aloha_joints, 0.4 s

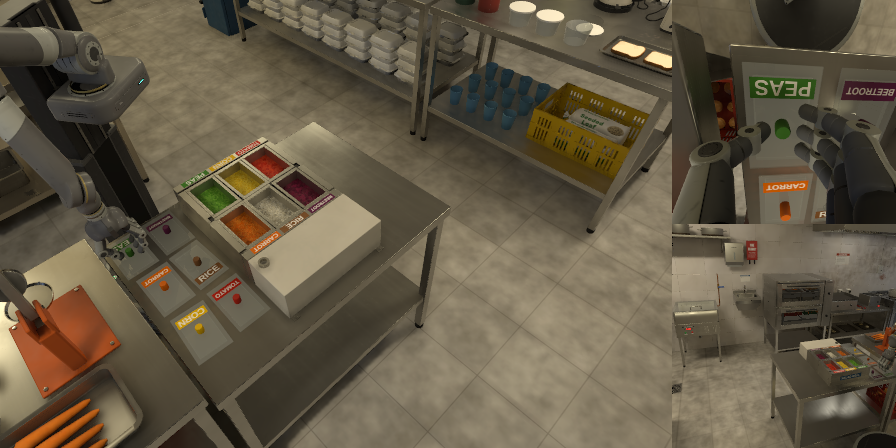R joints 90 55 26 119 -58 25 -85, 253 -375 840, 5 9 -99, 56 82 10, 34, tips 0 -30 176, 30 27 178, 0 27 178, -30 27 178. Torso joints 891. Base. Camera 1140 -1083 1929, -18 63 -75, 97 22 -5
[1.568, 0.954, 0.453, 2.074, -1.012, 0.428, -1.485, 0.23, 0.000, -0.030, 0.176, 0.030, 0.027, 0.178, 0.000, 0.027, 0.178, -0.030, 0.027, 0.178, 0.891, 0.000, 0.000, 0.000]

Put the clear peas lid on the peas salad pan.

[1.555, 0.966, 0.438, 2.067, -1.018, 0.412, -1.470, 0.12, 0.000, -0.025, 0.176, 0.030, 0.023, 0.178, 0.000, 0.023, 0.178, -0.030, 0.023, 0.178, 0.891, 0.000, 0.000, 0.000]
